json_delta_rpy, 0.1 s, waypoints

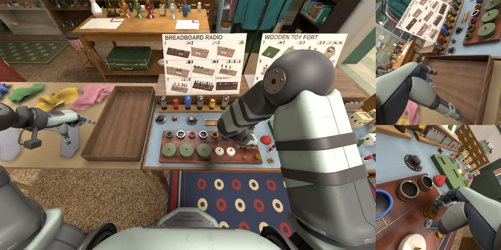R 443 -249 814, 0 0 -100, 24 -97 0, 33, tips 12 16 104, 20 62 105, 5 62 105, -8 34 54. L 402 387 975, 0 0 -100, -86 50 0, 61, tips 12 11 103, 13 -89 104, 5 -36 62, -9 -34 55. Base. Camera 126 2 1398, 59 1 -80, 2 -100 0

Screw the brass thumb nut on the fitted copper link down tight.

{"right": {"position": {"x": 0.2, "y": 0.1, "z": 0.0}, "rotation": {"roll": -0.1, "pitch": -0.2, "yaw": 26.6}, "grip": 0.42, "thumb": {"thumb_x": 0.2, "thumb_y": 0.0, "thumb_z": 0.0}, "index": {"index_x": 0.0, "index_y": 0.2, "index_z": 0.0}, "middle": {"middle_x": 0.0, "middle_y": -0.4, "middle_z": 0.0}, "ring": {"ring_x": 0.0, "ring_y": -0.2, "ring_z": 1.3}}, "left": {"position": {"x": -0.1, "y": -0.6, "z": 0.0}, "rotation": {"roll": -0.2, "pitch": 0.0, "yaw": -0.5}, "thumb": {"thumb_x": 0.1, "thumb_y": 0.0, "thumb_z": 0.0}, "index": {"index_x": 0.0, "index_y": -0.9, "index_z": -0.2}, "middle": {"middle_x": 0.0, "middle_y": 0.0, "middle_z": 0.1}, "ring": {"ring_x": 0.0, "ring_y": 0.0, "ring_z": -0.3}}, "base": {"forward": 0.1, "left": 0.1, "turn_left": 0.1}}
